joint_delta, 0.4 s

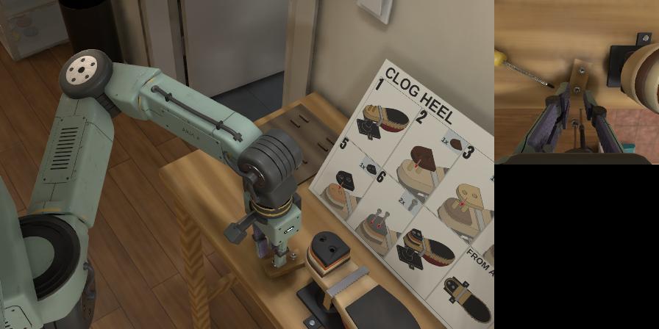R joints -67 102 72 131 -107 -94 -77, 582 -3 863, 7 0 -100, 19 -98 1, 22. Torso joints 556. Base. Camera 319 -461 1691, 28 60 -75, 91 -42 0

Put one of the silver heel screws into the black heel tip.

R521489539476500497512500
